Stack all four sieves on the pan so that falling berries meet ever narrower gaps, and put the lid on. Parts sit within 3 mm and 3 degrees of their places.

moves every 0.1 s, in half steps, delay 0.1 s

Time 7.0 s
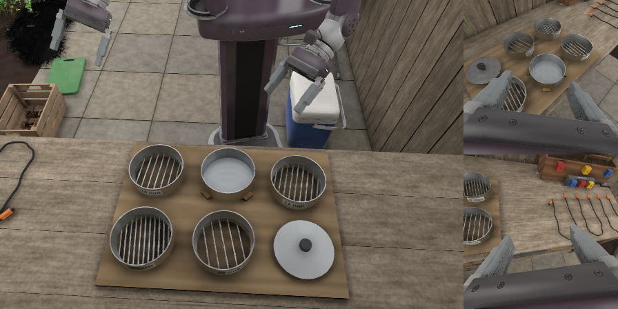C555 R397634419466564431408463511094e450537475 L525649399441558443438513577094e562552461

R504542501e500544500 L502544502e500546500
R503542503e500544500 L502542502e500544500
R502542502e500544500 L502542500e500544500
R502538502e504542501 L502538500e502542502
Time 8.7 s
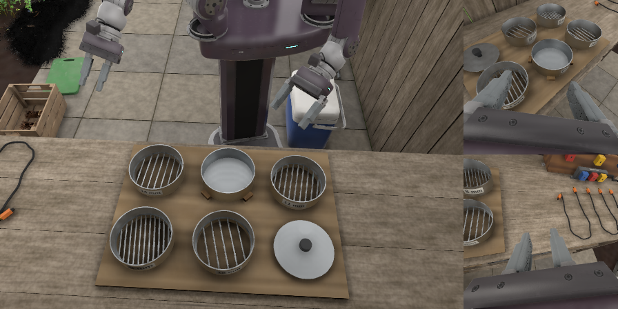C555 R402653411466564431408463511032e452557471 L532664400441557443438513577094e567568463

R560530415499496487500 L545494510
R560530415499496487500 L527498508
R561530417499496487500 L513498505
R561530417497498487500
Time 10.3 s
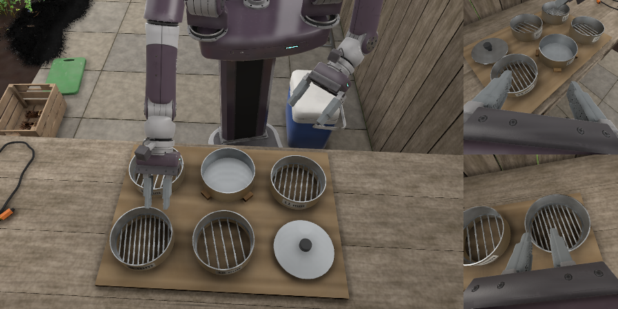C555 R453680338496570428400497503032e463586423 L542663402441558443438513577094e573567465

R530514456498500498500
R520508474
L500498502
R502498498
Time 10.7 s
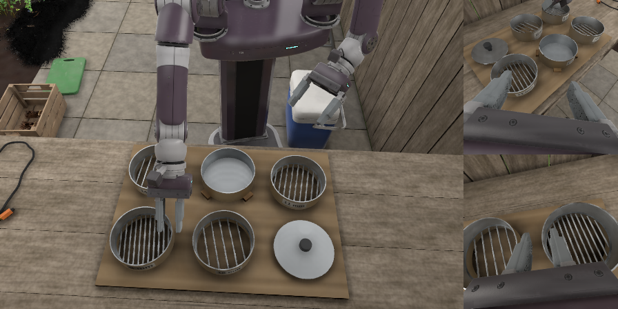C555 R460684327498570428400500503032e466593417 L542663402441558443438513577094e573567465

hold
hold
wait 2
R501496504 L501498504
hold
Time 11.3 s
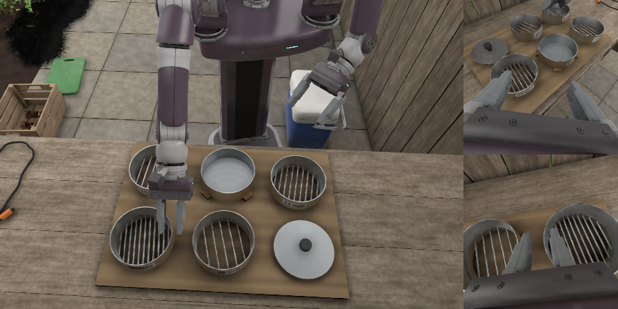C555 R460684327498570428400500503032e466594417 L542663402441558443438513577094e572567465

hold
L502498502
R500498502
hold
R500502502
R500510502
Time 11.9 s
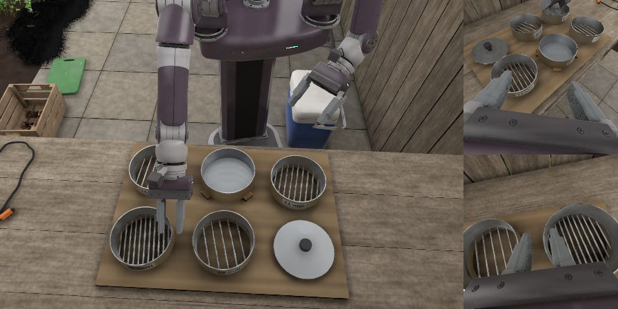C555 R460684327498570428400500503032e466594417 L542663402441558443438513577094e573567465

R498524500
R497538495
R497540495
R499528496
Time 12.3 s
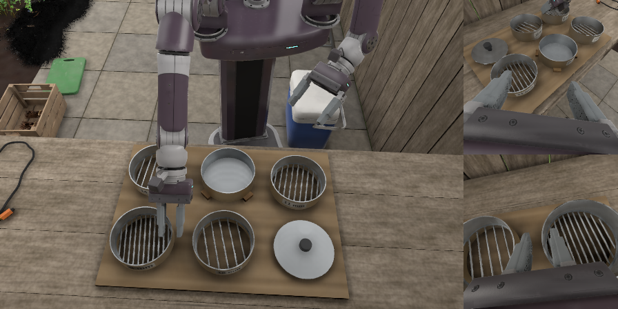C555 R460689326498570428400499503032e466598415 L542663402441557443438513577094e573567465

R500514498
hold
hold
hold
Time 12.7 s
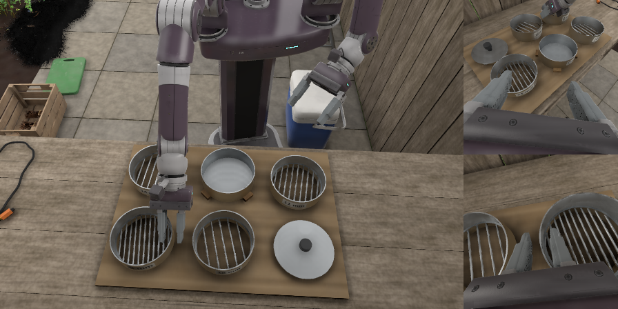C555 R459694325498570428400500503032e466602414 L542663402441558443438513577094e573566465

hold
R500498500500500500468
hold
hold
hold
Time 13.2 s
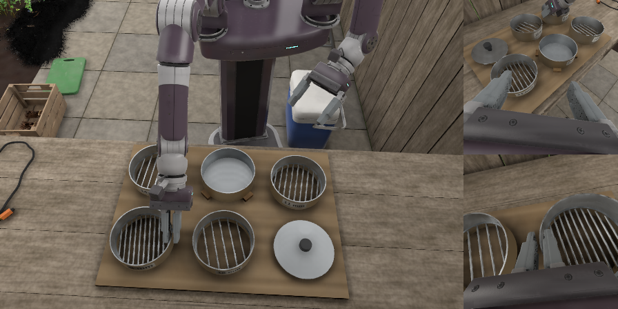C555 R459694325498570428400500503004e465602414 L542663402441558443438513577094e573567465

R501498504
hold
R501492504
R501482504
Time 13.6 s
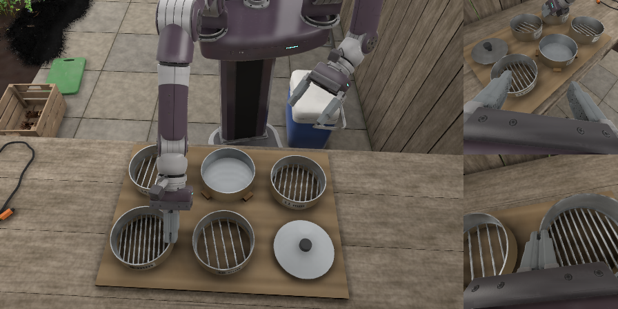C555 R459694325498570428400500503004e465602414 L542663402441558443438513577094e573567465

R509460506
R519440515e514462528 Le501500496
R526436522498502502500
R529450527
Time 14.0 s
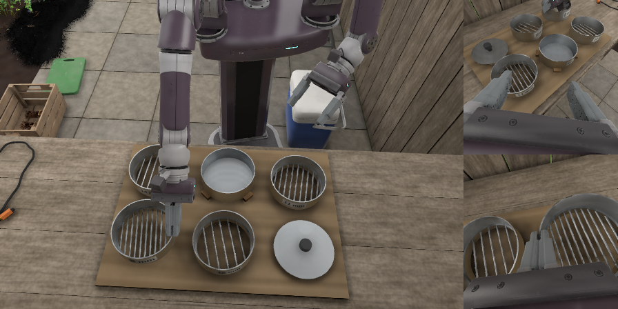C555 R462686327498570428400500503004e467597417 L542663402441558443438513577094e573566465

R533464528500504502500
R532470530
R537468535500504502500
R555466549500504500500e529516572 Le501500496
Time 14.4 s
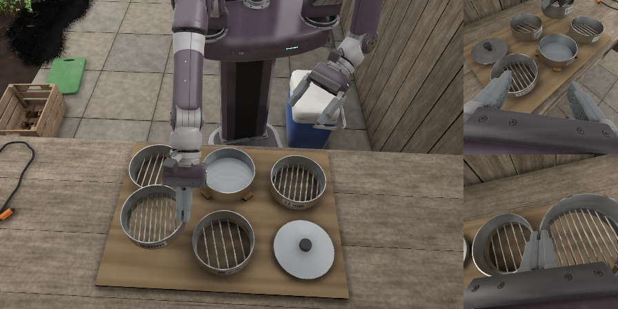C555 R469678333496570428400500506004e472599431 L542663402441558443438513577094e573566465

R570468561500506500500e533502571 Le501500494
R577474568500506502500e535492565
R581484569500506500500e533478553
R583494570500506500500e533466538 Le499502504
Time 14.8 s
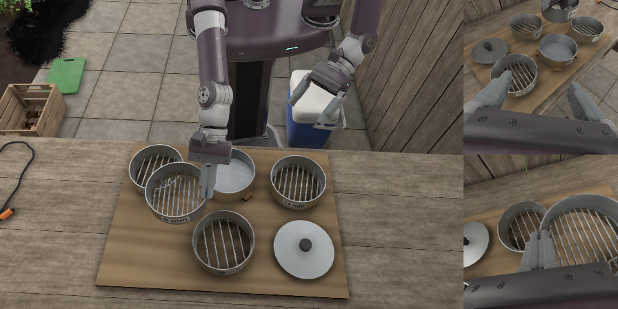C555 R483673346492569428401500511004e478600447 L542663402441558443438513577094e573566464

R581498569500506500500e531468534
R580502571500506500500e530472529 Le500502502
R579500569500504500500e532472523 Le500500502
R572504563502502500500e529478519
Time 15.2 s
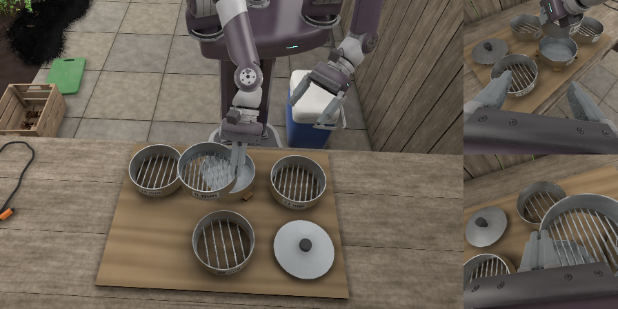C555 R500672361488569429401500517004e485594456 L542663402441557443438513577094e573566464

R558506554e524484512 Le500500498
R537510535500500500500e518492504 Le500500500
R518512518e513500497 Le499502504
R506508510
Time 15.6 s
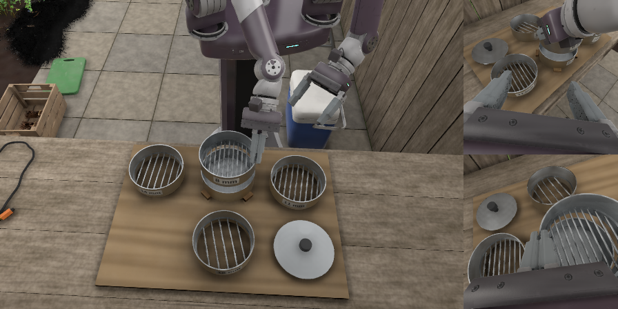C555 R510674370487569429402500518004e490591459 L543663402441557443438513577094e573566464

hold
hold
R498504502502500502500
R496512501503500503500
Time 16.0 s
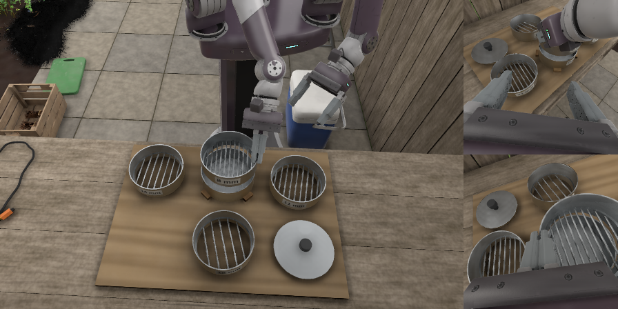C555 R511675371488569429402500518004e490591459 L542663402441557443438513577094e573567465

R496516501e505504489
R497516503e505504489 Le500500500
R497514503e506506493
R499512504e506508493
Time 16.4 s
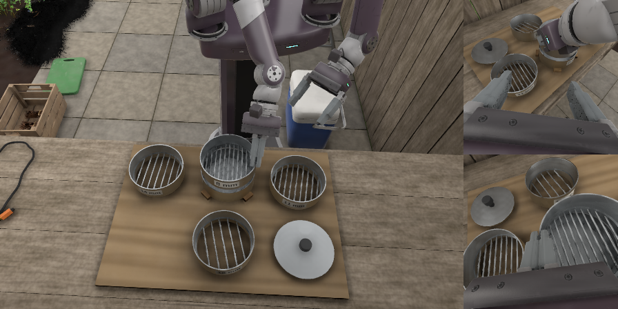C555 R510679371487570430402499518004e491592457 L542663402441557443438513577094e573567465

R499512504e506506493
R500514502e506506491
R500512502e507504489
R500510502e506502491
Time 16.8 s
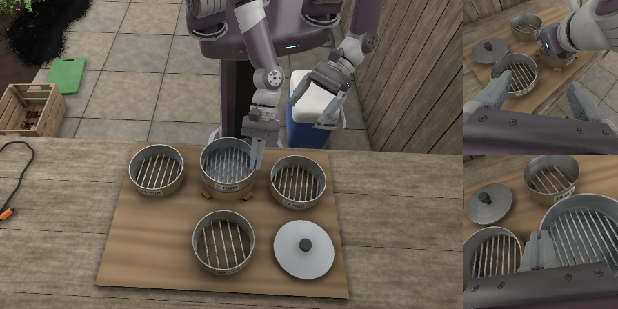C555 R510682371487570430402499518004e492594455 L542663402441557443438513577094e573567465

R500508502e504502491 Le500500500
R499506504e504500493 Le499502504
Re502502498
hold
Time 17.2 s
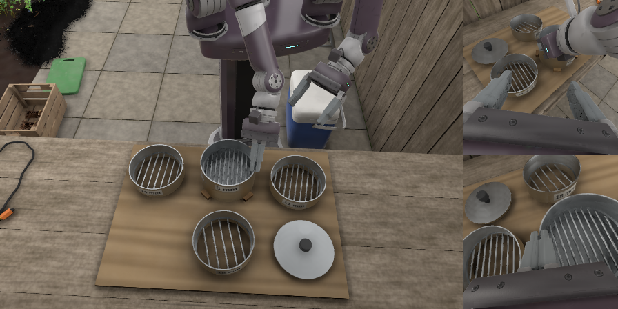C555 R510684371487570430402500518004e493594454 L542663402441557443438513577094e572567465

hold
hold
R498502502500500500528 L508498500
R498500502 L519496496
R499490504e503486497 L535492489e508500500
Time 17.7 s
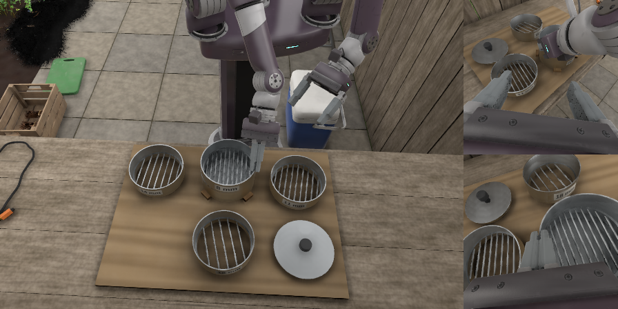C555 R510684371487570430402500518016e493595454 L543663402441557443438513577094e573567465

R502478509 L549490484
R503458513 L557490484
R507444516 L555490484
R515448516 L541492489
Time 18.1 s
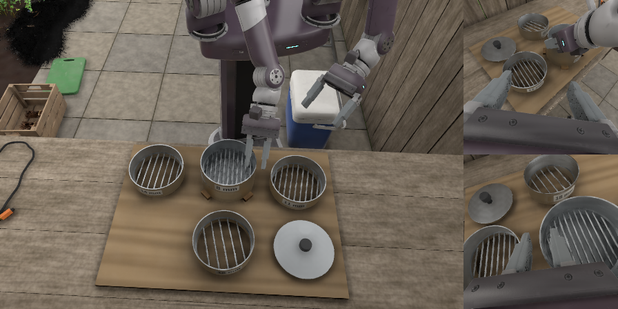C555 R510680372487570430402500518032e493590455 L553661399441557443438513577094e578567465

R526464512 L526494494
R540492505502500500500
R549518501 L502498498
R546540498502500498500
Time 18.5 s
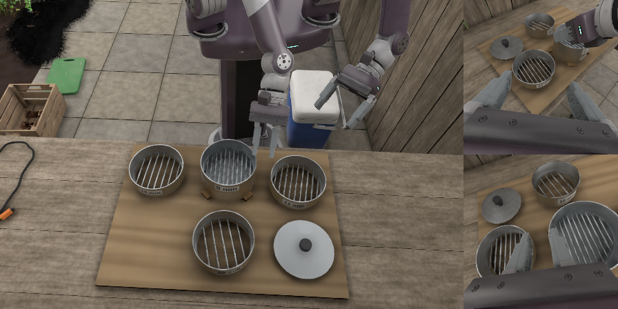C555 R516673374487570430402499517032e494585457 L559660397441557443438513577094e581568464

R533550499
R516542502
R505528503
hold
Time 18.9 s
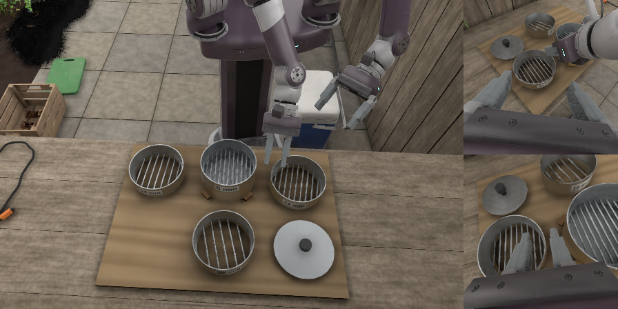C555 R523682374487571431402499518032e500592453 L559660397441557443438513577094e581568464

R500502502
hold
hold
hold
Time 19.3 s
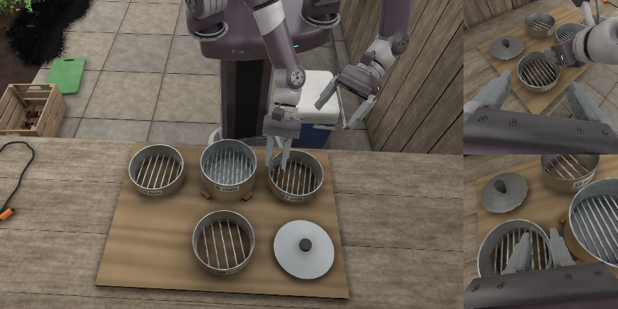C555 R524684374487571431402500518032e501593452 L559660397441557443438513577094e581568464

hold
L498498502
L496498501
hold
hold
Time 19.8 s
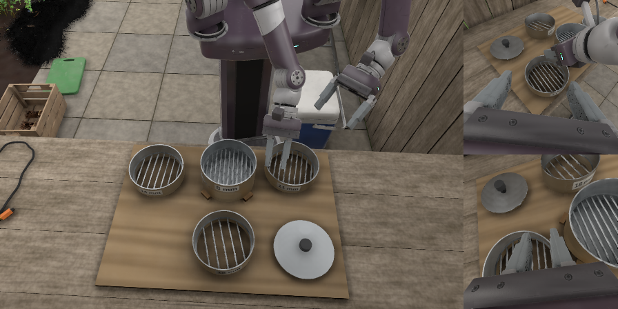C555 R524684374487571431402500517032e501593452 L559660397441557443438513577094e581568464

hold
R509498506 L509496504
R522498511500496500500 L521496507500496500500
R547500521500486500500 L543494510500486500500
R567500529500476500500 L565494512500478500500
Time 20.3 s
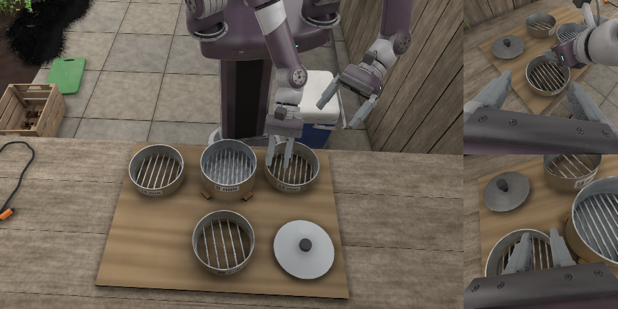C555 R526684375488571431401500516032e502593453 L561660397442557442437513576094e582568465

R582498535502468500500 L581492514500472500500
R588498538502464498500 L587492513500468498500
R584500537502466498500 L583492514500468498500
R575498531500470498500 L573492512500472500500
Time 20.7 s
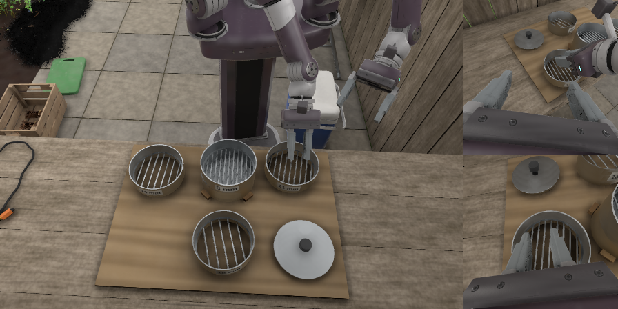C555 R543684381503572430400499495032e506593456 L578658400454557432423513563094e586566470

R554498522500482498500 L551496509500482500500
R533498516500492500500 L531498507500492498500
R515498507500496500500 L514498503
hold
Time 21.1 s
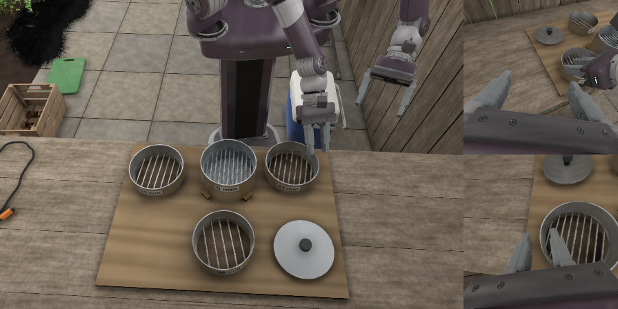C555 R555684386513572432402499481032e509594457 L590658402464557426415513551094e589565474

hold
hold
hold
R498498502
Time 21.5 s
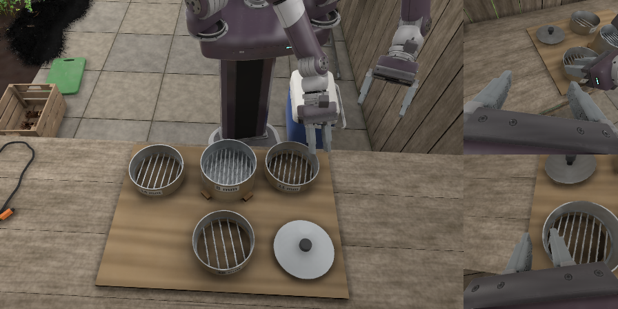C555 R556684387514572432402499480032e509594457 L590658401464558426415513551094e590565474

hold
R496498501
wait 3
R498508500
R498518498
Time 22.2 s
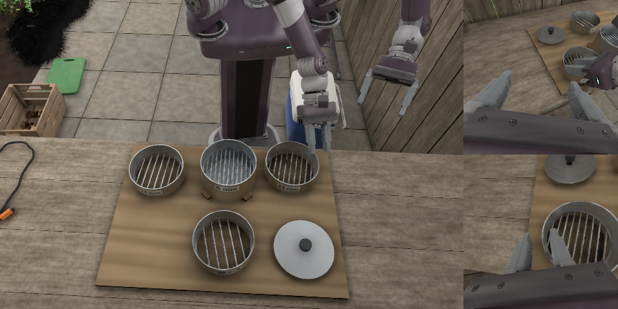C555 R555684387514572432402499480032e509594457 L590658401464558426415513551094e590565474

R497532493
R500538492
R499532494
R499522496
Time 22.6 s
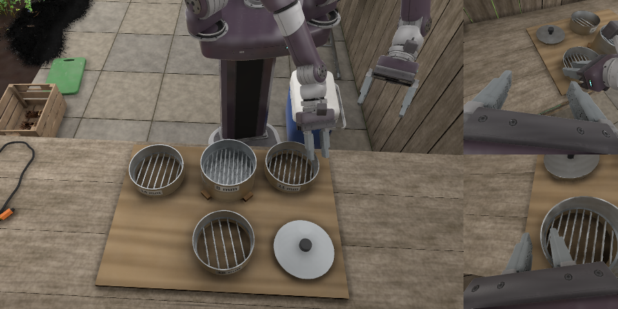C555 R556691385513572432402499480032e511599455 L590658401464558426415513551094e590565474

R498510500
hold
hold
hold
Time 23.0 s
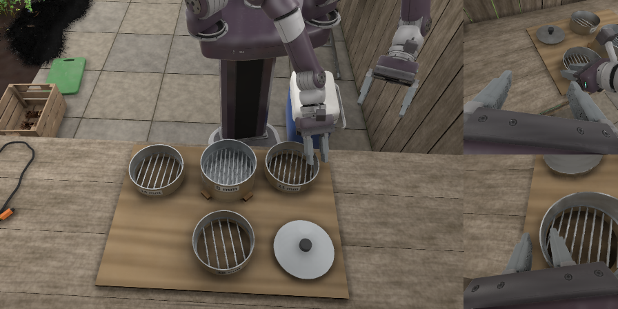C555 R556694384514572432402499480032e511602455 L590658402464558426415513551094e590565474

R498498502500500500468
hold
hold
hold
R498496502
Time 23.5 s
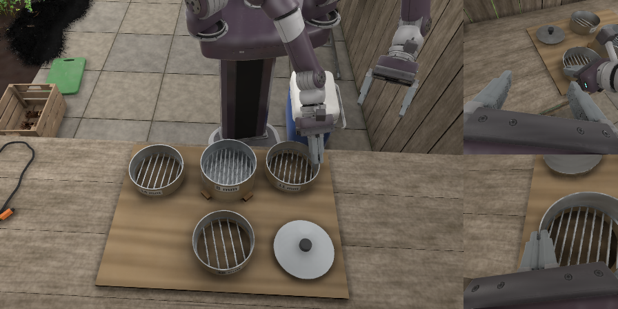C555 R556694384514572432402500480004e511602455 L590658401464558426415513551094e590565474

R498488502
R498474502
R498450500500502500500
R498430500500504500500
R495412497500506500500
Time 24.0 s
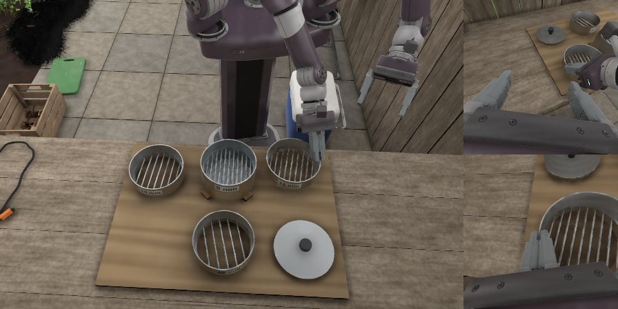C555 R556689384514572432402500481004e510598455 L590658401464558426415513551094e590565474

R489406495498508502500
R481416494498508502500
R471434492500508500500
R448450486500508500500
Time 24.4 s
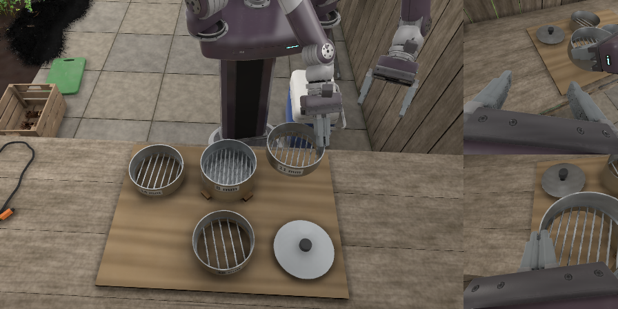C555 R554671383510572431401500486004e507585458 L590658401464558426415513551094e590565474

R424464483500510502500
R405478483500510502500
R398488481500510502500
R394494480500512502500
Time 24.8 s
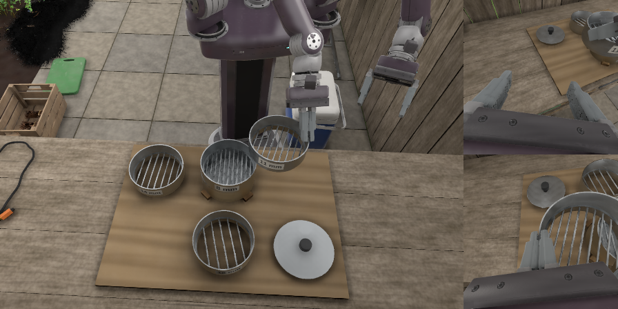C555 R540663380506572431400501492004e499578459 L590658401464558426415513551094e590565474

R396496481500512502500
R407500485500510502500
R423502489
R446506494
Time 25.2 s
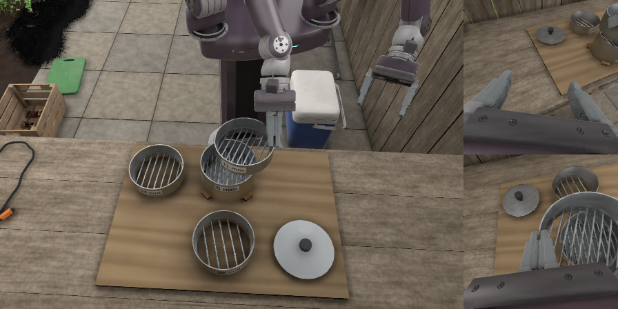C555 R519663375502572431400501499004e490576460 L590658401464558426415513551094e590565474

R468506497
R485504501
hold
hold
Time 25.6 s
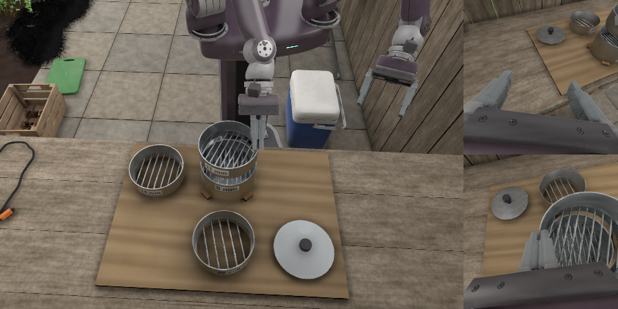C555 R511665374501572431400501500004e487577461 L590658401464558426415513551094e590565474

hold
R500498502500500502500
hold
R500504502
R500512502498500502500
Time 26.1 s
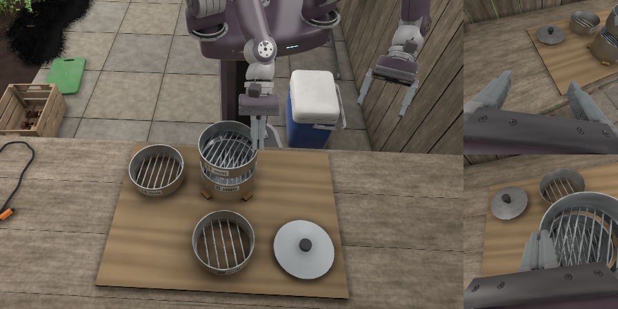C555 R511665374500572431400500500004e487577461 L590658401464558426415513551094e590565474

R498518502
R497518503e506512493
R497516503e507506489
R500514502e506506491
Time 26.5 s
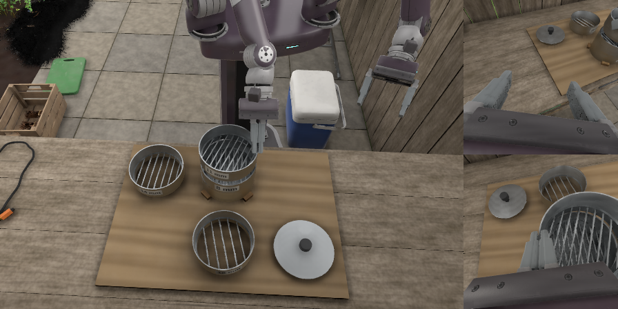C555 R511669374500572430400500500004e487580460 L590658401464558426415513551094e590565474

R500514502e506508493
R499514504e504508493
R497512503e504504493
R495508503
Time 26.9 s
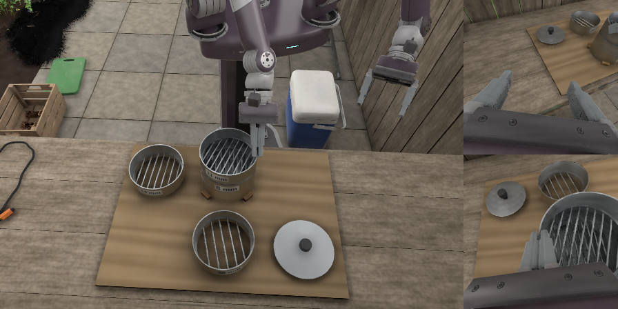C555 R511672374500572430400500500004e488582458 L590658401464558426415513551094e590565474

R495506503
R498506502
R498502502
hold
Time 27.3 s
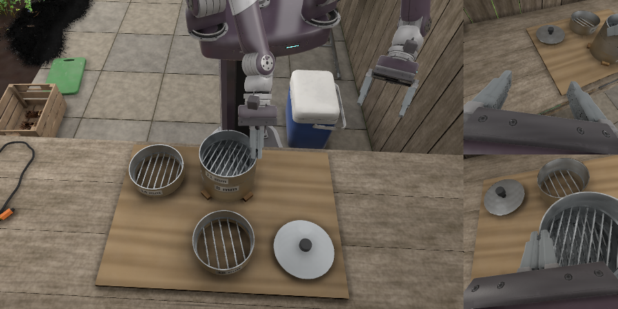C555 R511674374500572430400500500004e488583458 L590658401464558426415513551094e590565474

hold
R498502502500500500528
hold
hold
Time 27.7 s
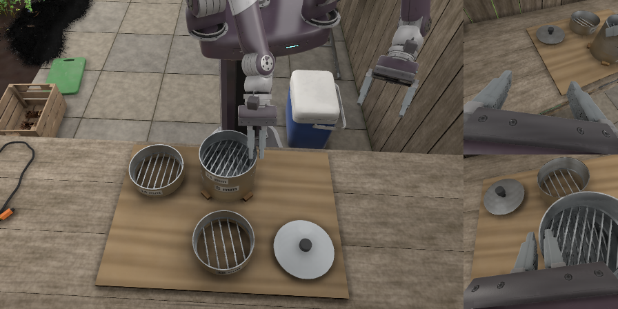C555 R510675374500572431400500500030e488583457 L590658401464558426415513551094e590565474

hold
R499490504e503488497 Le500500502
R498480508e503474497 Le499500504
R497462514
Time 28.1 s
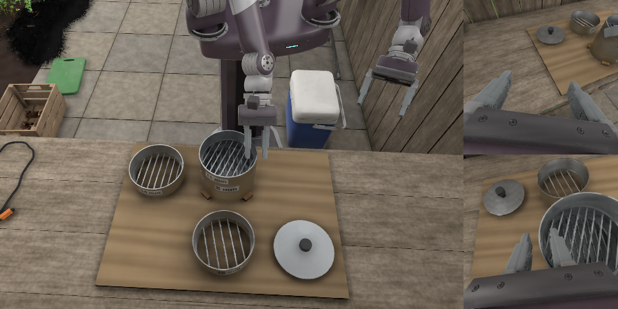C555 R510674374500572430400500500032e489582457 L590658401464558426415513551094e590565474

R492440519
R475434521500504500500
R448446523500510500500
R419468523502520500500
